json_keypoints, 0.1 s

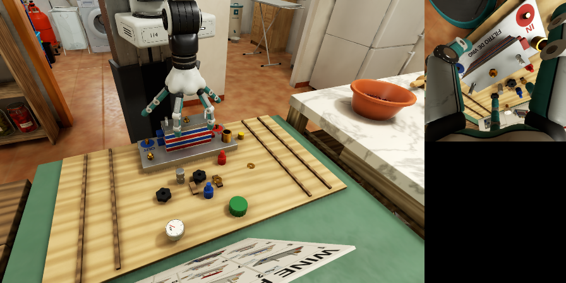R 447 -101 139, 0 0 -100, 97 -24 0, 137, tips 0 -74 147, 113 -37 129, 45 63 147, -46 63 147, -113 -37 129. Base. Camera 914 -370 481, -61 48 -63, 60 80 3
{"arm": {"points": [447.2, -100.7, 258.7, 371.3, -81.7, 138.6, 523.2, -119.7, 138.7], "thumb": [0.0, -74.0, 147.2], "index": [112.7, -36.6, 129.2], "middle": [45.3, 62.7, 147.0], "ring": [-45.6, 62.7, 146.9], "little": [-113.0, -36.9, 129.0]}, "base": [0.0, 0.0, 0.000]}

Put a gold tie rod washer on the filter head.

{"arm": {"points": [458.1, -94.2, 285.0, 391.7, -69.4, 165.0, 524.5, -119.2, 165.0], "thumb": [0.0, -70.0, 147.2], "index": [112.7, -36.7, 129.1], "middle": [39.3, 54.7, 147.0], "ring": [-39.6, 53.6, 146.9], "little": [-112.9, -36.9, 129.1]}, "base": [-0.1, 0.0, 0.000]}
